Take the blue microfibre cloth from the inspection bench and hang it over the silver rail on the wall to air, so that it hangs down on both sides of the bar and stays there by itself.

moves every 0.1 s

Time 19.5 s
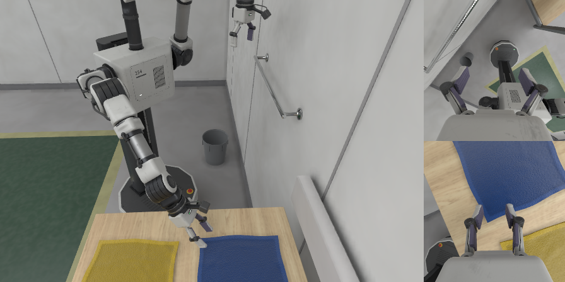C538 R498679363555581481467500406046e426592425 L533581514500600500433500426096e475530568

hold
hold
R500498502
hold
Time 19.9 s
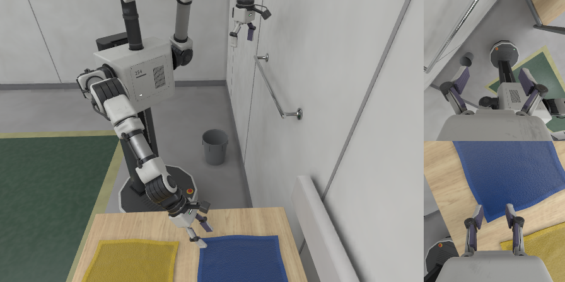C538 R498679362556581481467500406046e426592425 L533581513500600500433500426096e475530568

hold
hold
hold
R502511499
R505523497500499500500
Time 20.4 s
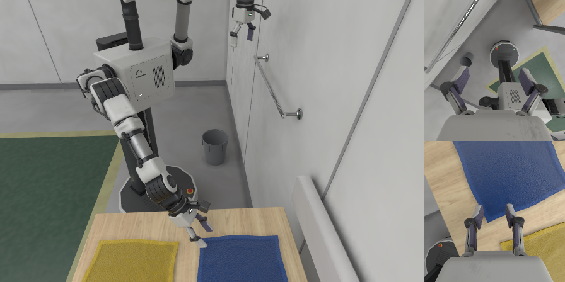C538 R498680362556581481467500406046e427593425 L533581513500600500433500426096e475530568

R506530496
R505527497
R502523499
R500517501
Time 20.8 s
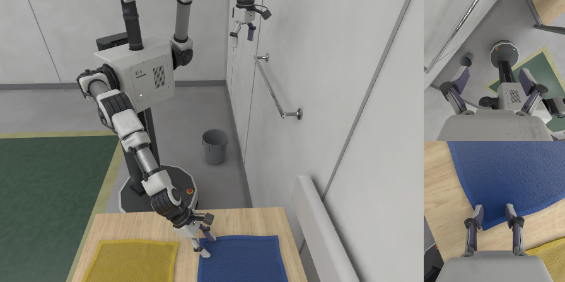C538 R500691361555581482468501405046e430604424 L533581513500600500433500426096e475530568

R499509501
hold
hold
hold
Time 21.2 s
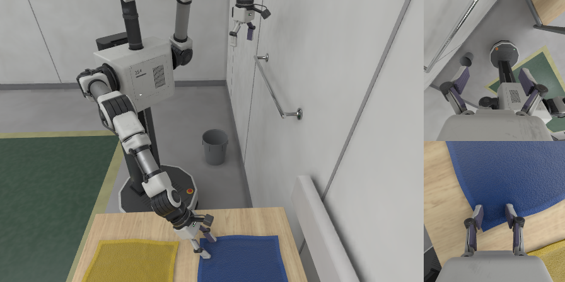C538 R501692361556580481468500405046e430606424 L533581514500600500433500426096e475530568

hold
R499507501500500501490
R499507501500500501490
R499507502500500501490
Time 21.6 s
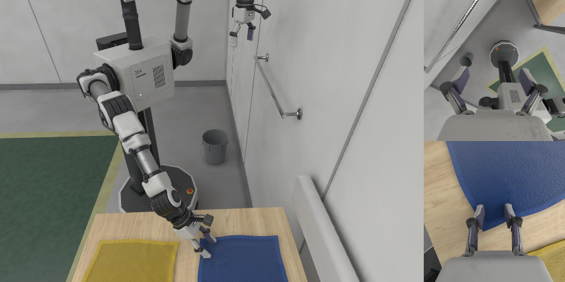C538 R501692361556580481468500405038e430606424 L533581514500600500433500426096e475530568

R499507501500500501490
R499507501500500501490
R498508500500500501490
R498508501500500501490
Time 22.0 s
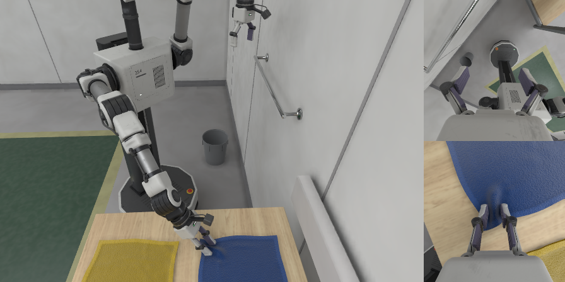C538 R501692361556580481468500405022e430606424 L533581514500600500433500426096e476530568

R498508501500500501490
R498508501500500501490
R498508501500500501493
R498508501500500501494
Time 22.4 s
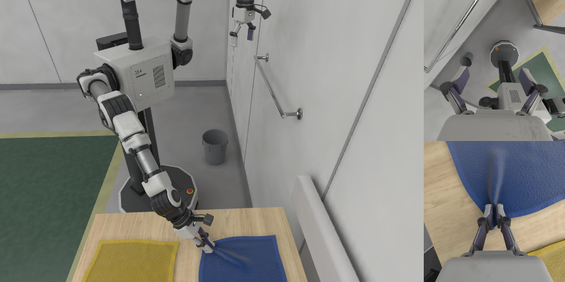C538 R501692361556580481468500405006e430605424 L533581514500600500433500426096e475530568

hold
hold
hold
R499507501500500501490
hold
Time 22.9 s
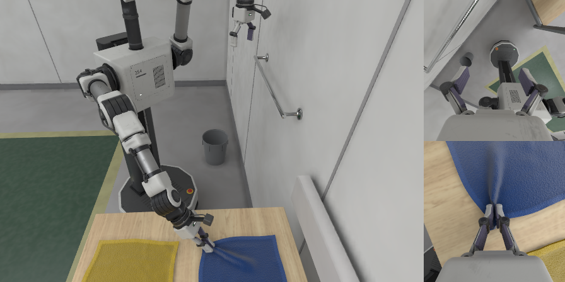C538 R501692361556580481468500405005e430605424 L533581514500600500433500426096e475530568

hold
hold
R498506501 L500498500
R498501501e502502500 L500493500e502494498
R498494501e502495500 L499486500e502487498
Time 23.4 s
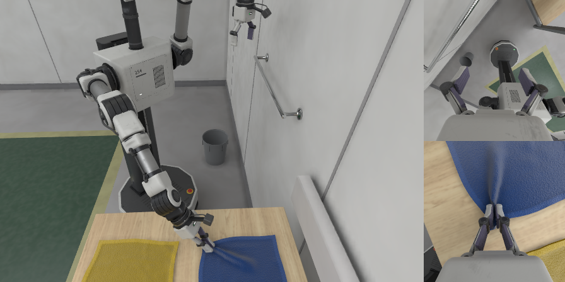C538 R501692361556581481468500405004e430605424 L533580514500600500433500426096e476530568

R499484501e502487500 L499479500e502480498
R498473501e501479500 L498473501e503478498
R498468502500500500500e500477500 L498471503e503477497
R498469503e501478500 L498472504e504477497
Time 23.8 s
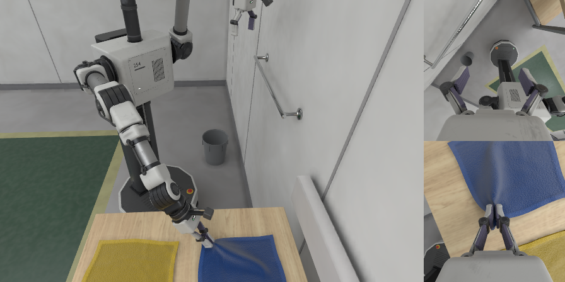C538 R500682360556581481468500405004e430596424 L533570513500600500433500426096e475521568

R499473502e501481500 L500475503e504478497
R500476501e502483500 L501477501e505479497
R500478501e502484500 L500478500e504479496
R499478502e502483500 L499478501e503478497
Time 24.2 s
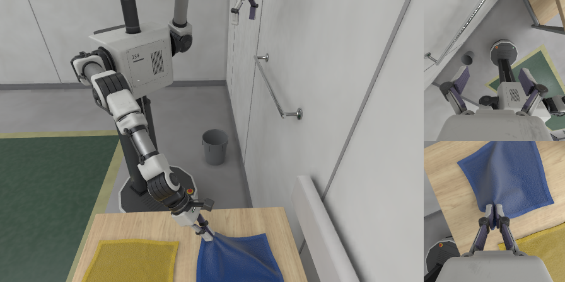C538 R501673360556581481468500405004e430587424 L533560513500600500433500426096e475512568

R499476502e501482500 L499477502e503478497
R499475502e501482500 L499477503e504478497
R499475502e502482500 L500476502e504478497
R499476502e502482500 L500477502e504478497
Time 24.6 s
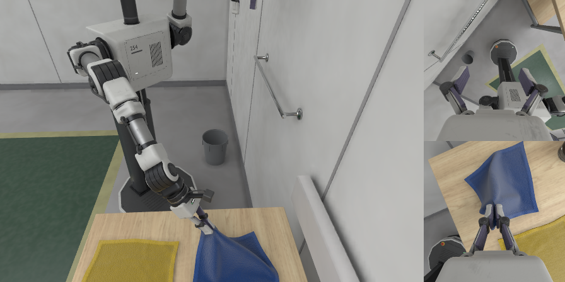C538 R500664360556581481468500405004e430578424 L533551513500600500433500426096e475503568

R499479502e502485500 L500480501e504478497
R499484502e502490500 L499486502e503480497
L499492502
hold
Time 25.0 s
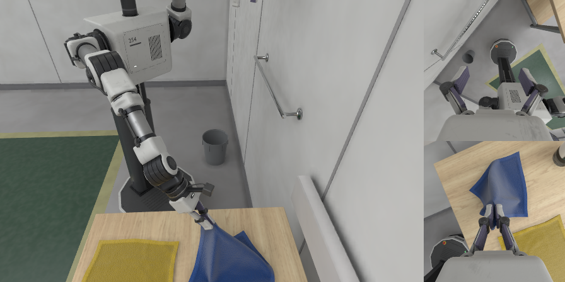C538 R500659360556581481468500405004e430571424 L533547513500600500433500426096e475495568

hold
hold
hold
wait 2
R500487507500498498500
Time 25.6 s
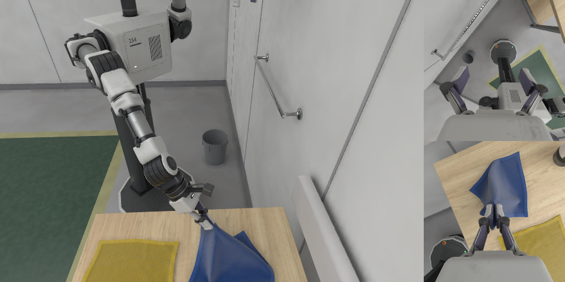C538 R500659360556581481468500405004e430571424 L533546513500600500433500426096e475495568

R502476512501496497500
R504462519502495495500
R505456523502493494500
R506449527503492493500
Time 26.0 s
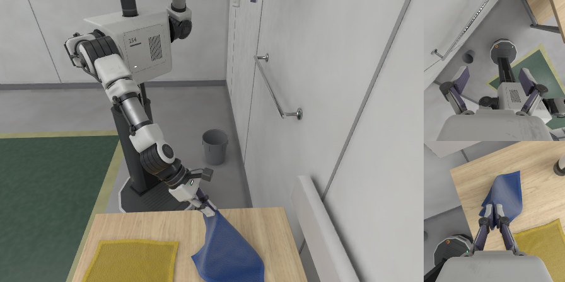C538 R502647366561578486474503404004e428559425 L533546513500600500433500426096e475495568

R508445529503491492500
R510443531503490491500
R512444531503490491500
R513445532503490491500
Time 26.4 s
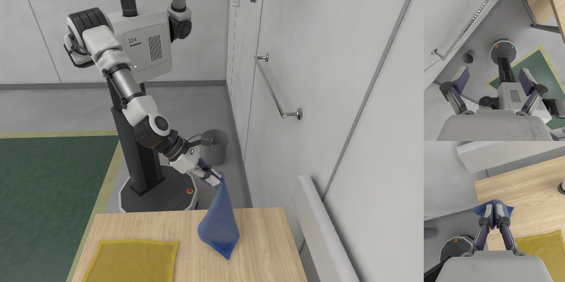C538 R505626377570571496486508401004e424544430 L533546513500600500433500426096e475495568

R515445533503489491500
R516446534503489491500
R517447535503489491500
R519447535503489491500
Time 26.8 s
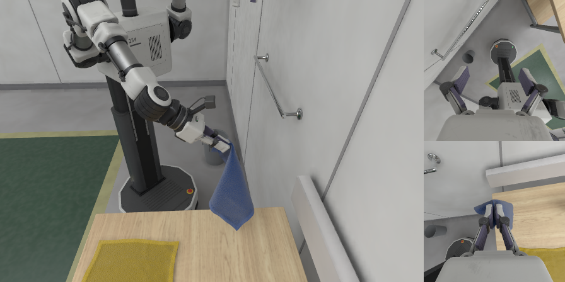C538 R511606389578562508500513401004e422533436 L533546513500600500433500426096e475495568

R520448536503489491500
R521449536503489491500
R522449536503489491500
R522449536503489491500
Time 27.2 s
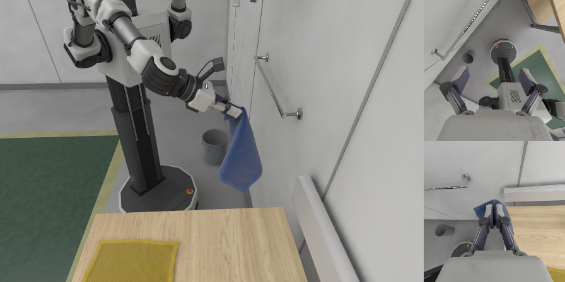C538 R519586402582553521515515402004e423526443 L533546513500600500433500426096e475495568

R522449537503489490500
R521450536503489490500
R522451537502489490500
R523452538502489490500
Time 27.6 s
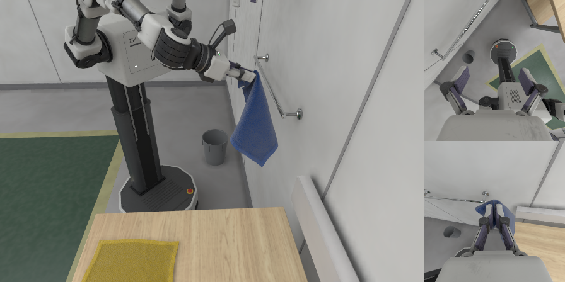C538 R528567416584542534530515406004e427522450 L533546514500600500433500426096e475495568

R525455539503489490500
R527459540503490490500
R529464541503491490500
R531470542502492489500
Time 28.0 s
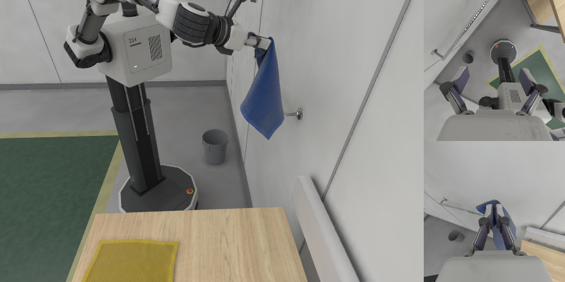C538 R538551431584531546543514411004e433523457 L533546514500600500433500426096e475495568

R532475542502492489500
R533480542502493489500
R533485542503494490500
R534490542503495490500
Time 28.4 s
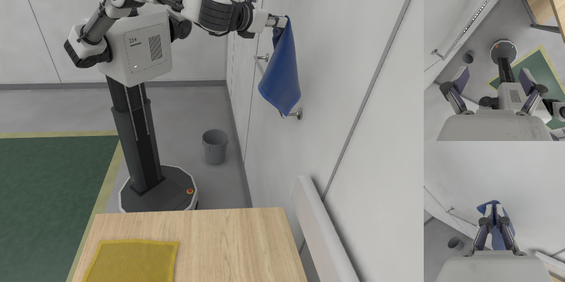C538 R552543447582518554553509416004e442528464 L533546514500600500433500426096e475495568

R534495540502495490500
R533498539502496490500
R533500538502497490500
R532502537502497490500
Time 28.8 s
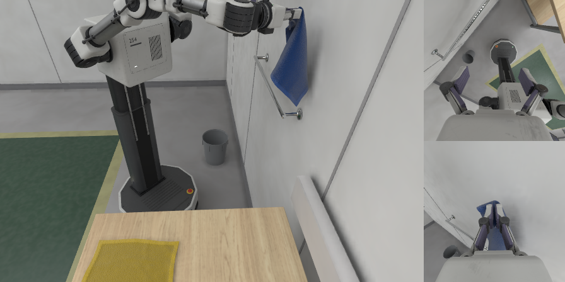C538 R565542462580507559559505419004e452537469 L533546514500600500433500426096e475495568

R530503534502497491500
R524502528502498493500
R518502522502499494500
R508501512
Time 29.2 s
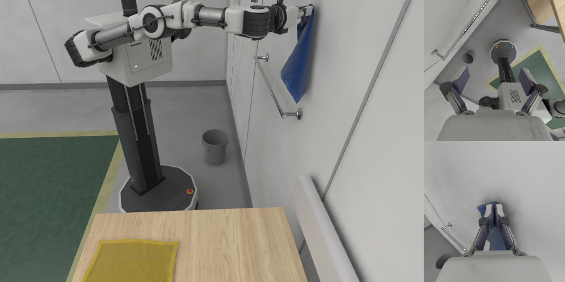C538 R576542473579499562562501421004e460552470 L533547514500600500433500426096e475495568

R500501505
hold
hold
hold
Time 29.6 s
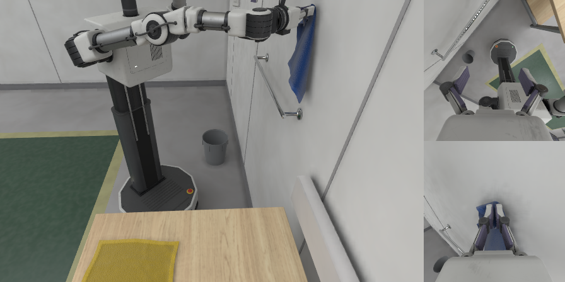C538 R578543474579497561561500421004e461555470 L533546514500600500433500426096e475495568

hold
hold
hold
R495499501500499499500
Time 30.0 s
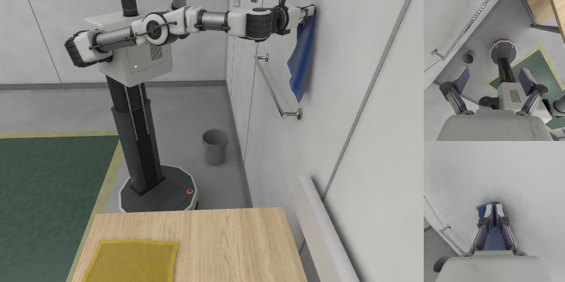C538 R578543474579497561561500421004e462555470 L533547514500600500433500426096e475495568

hold
hold
hold
hold
hold
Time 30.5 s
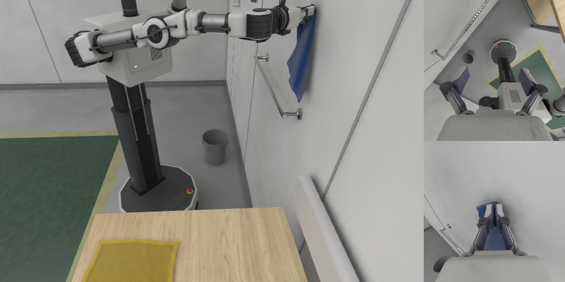C538 R578543474578496562562500422004e462558469 L533546514500600500433500426096e475495568

hold
L498499500
hold
R493503505500498500500
R491507511500495499500
R489511516500492499500
